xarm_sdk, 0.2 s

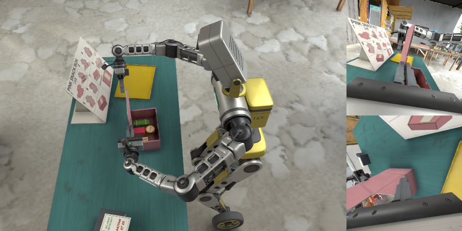R 550 -264 155, -2 65 -76, 2 -76 -65, 0. L 512 6 179, 2 -100 0, -100 -2 0, 5. Base. Camera 386 942 1422, -5 -62 -78, -100 10 -1
right.set_servo_cartesian([550.4, -264.0, 155.2, -139.5, 0.0, 1.5])
right.set_gripper_position(0)
left.set_servo_cartesian([511.9, 5.7, 178.6, -75.3, -89.8, 166.5])
left.set_gripper_position(35)
base.move(0.0, 0.0, 0.0)

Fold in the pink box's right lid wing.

right.set_servo_cartesian([548.9, -259.0, 154.2, -139.8, 0.0, 1.5])
left.set_servo_cartesian([512.3, 5.5, 177.6, -113.0, -89.7, 204.5])
left.set_gripper_position(28)
